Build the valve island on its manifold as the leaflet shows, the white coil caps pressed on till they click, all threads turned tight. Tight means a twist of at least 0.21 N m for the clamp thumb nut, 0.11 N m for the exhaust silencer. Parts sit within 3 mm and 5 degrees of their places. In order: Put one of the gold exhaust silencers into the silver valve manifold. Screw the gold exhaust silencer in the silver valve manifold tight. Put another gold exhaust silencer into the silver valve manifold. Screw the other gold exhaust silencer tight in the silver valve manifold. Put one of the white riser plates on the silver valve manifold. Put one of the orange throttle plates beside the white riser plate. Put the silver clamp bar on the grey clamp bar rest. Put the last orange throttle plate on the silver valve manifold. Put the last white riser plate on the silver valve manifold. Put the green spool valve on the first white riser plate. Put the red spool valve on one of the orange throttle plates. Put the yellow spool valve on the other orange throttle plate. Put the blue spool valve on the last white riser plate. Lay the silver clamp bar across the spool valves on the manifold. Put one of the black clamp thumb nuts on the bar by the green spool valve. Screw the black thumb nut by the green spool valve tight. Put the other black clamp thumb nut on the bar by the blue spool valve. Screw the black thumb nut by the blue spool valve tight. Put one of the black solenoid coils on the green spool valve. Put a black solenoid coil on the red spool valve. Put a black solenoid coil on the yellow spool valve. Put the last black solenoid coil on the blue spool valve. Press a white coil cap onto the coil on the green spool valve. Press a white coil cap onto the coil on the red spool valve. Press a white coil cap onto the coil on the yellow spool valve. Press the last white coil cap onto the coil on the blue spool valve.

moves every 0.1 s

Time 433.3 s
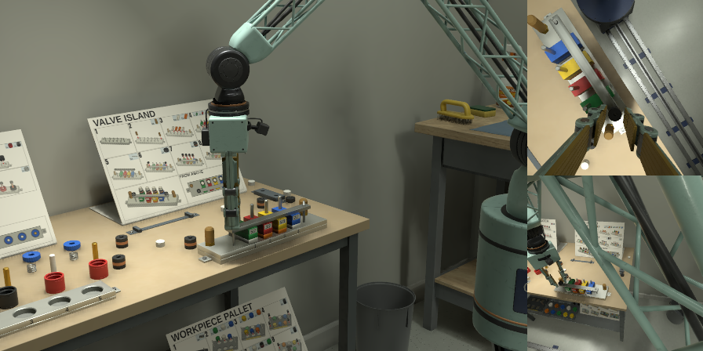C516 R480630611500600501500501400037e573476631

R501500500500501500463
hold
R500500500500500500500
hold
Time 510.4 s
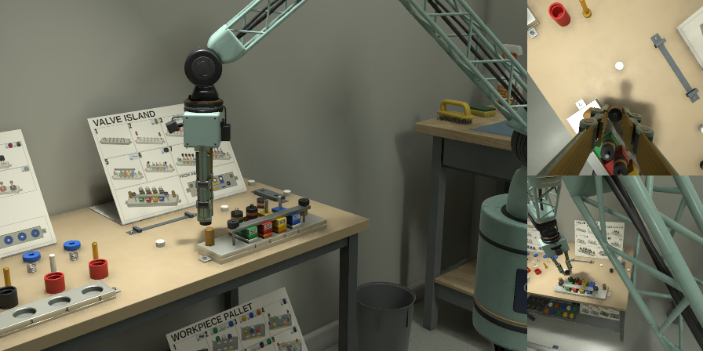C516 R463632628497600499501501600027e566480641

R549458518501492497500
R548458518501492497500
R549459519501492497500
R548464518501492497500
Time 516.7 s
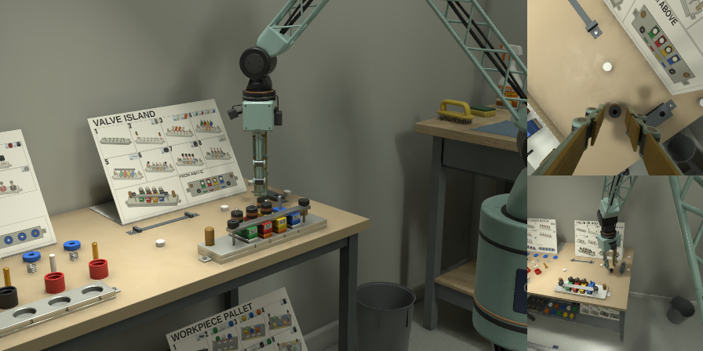C516 R495638696500600499507501600045e579472676

R501507500
R501514499501500500500
R501517499
R500515499
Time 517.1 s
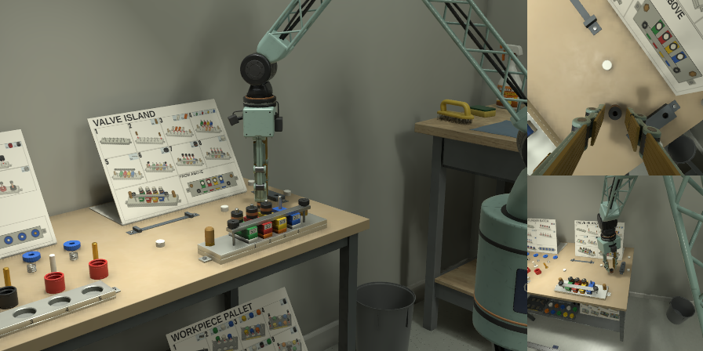C516 R496643695500600500507500600045e576474676

R501509500
R500504500
hold
hold
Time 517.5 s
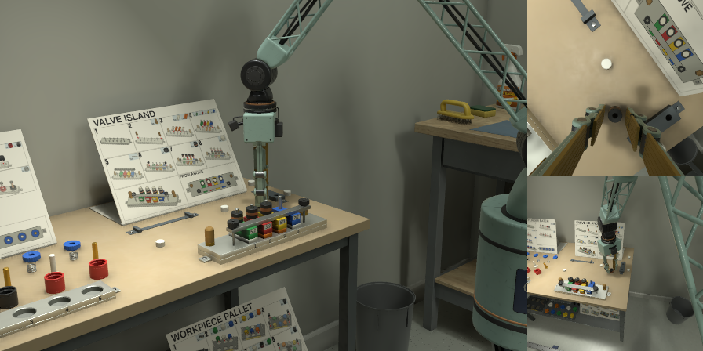C516 R496645695500600500507500600045e575475676

hold
R500500500500500500460
R500500500500500500460
R500500500500500500460
R500500500500500500460
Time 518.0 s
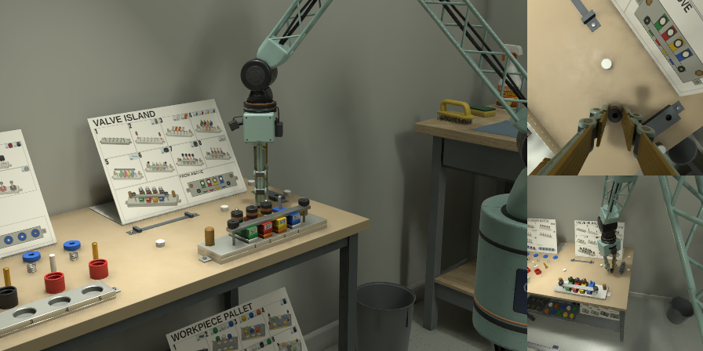C516 R496645695500600500507500600028e575475676

R500500500500500500470
hold
R500497499
R501490496
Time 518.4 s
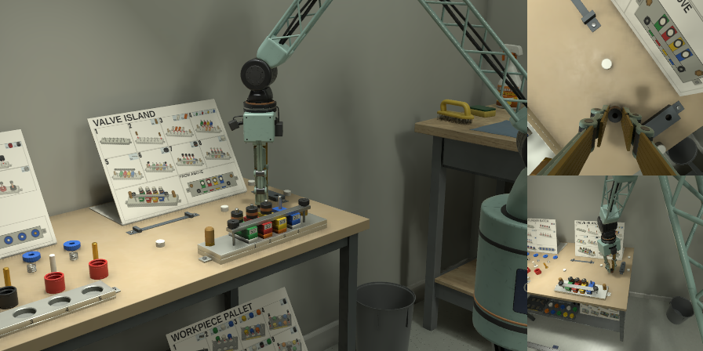C516 R496645695500600500507500600028e575475676

R504482486500498500500
R507476472500495500500
R510473460500493500500
R511471454500492499500
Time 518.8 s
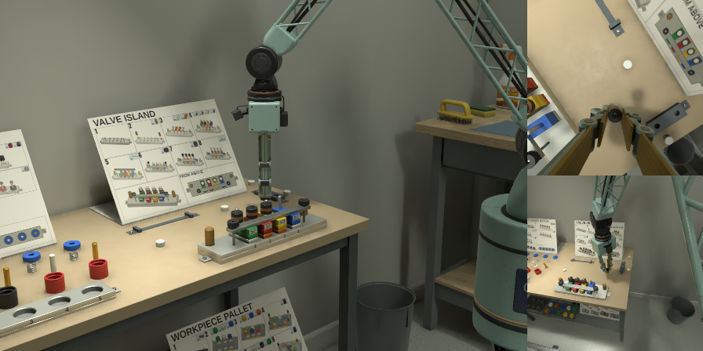C516 R499635682499600501500499600028e582469669

R512469452499492499500
R512469452499492499500
R513469452498492499500
R512469451498492498500
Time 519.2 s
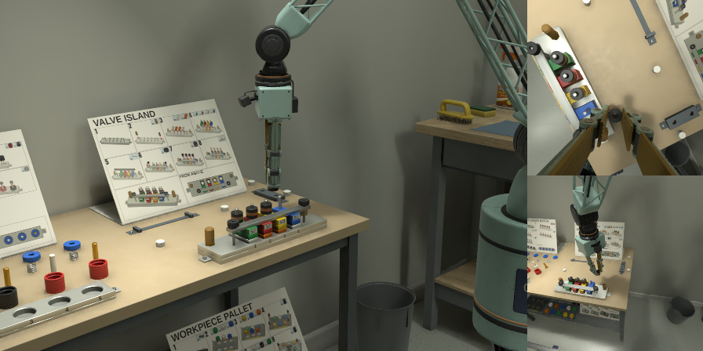C516 R504621662498600502488498599028e594461658

R510478456498493498500
R508494464498494498500
R505508477
R503511490498499499500
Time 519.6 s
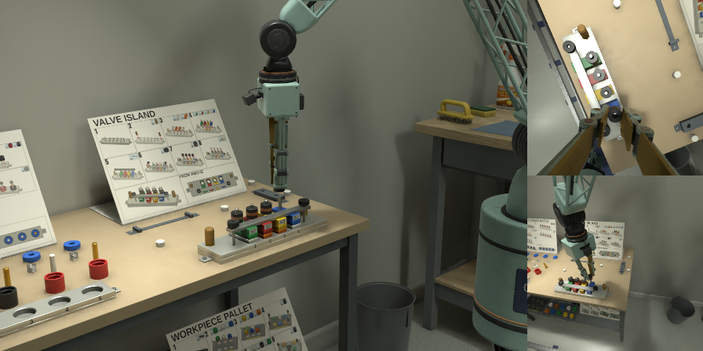C516 R507619649500600501481499598028e598458651

R501508498
R500504501
hold
hold
hold
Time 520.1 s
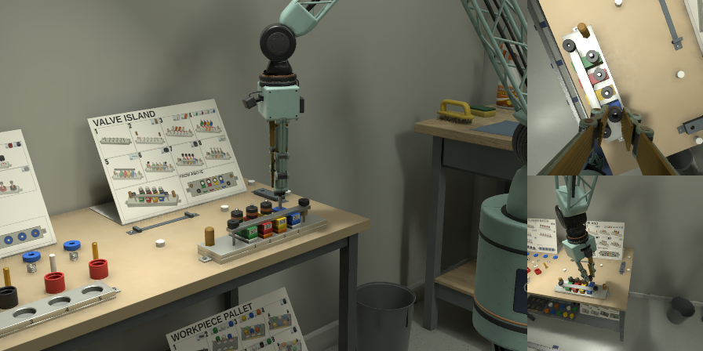C516 R507621649500600500481500598028e597459651

R500501499
hold
R501502499
R501503499
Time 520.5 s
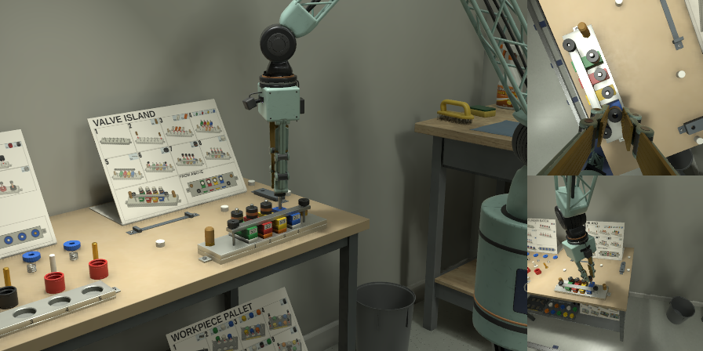C516 R508622649500600500481500598028e596459651

R500505499
R500505500
R500505500
R500506500
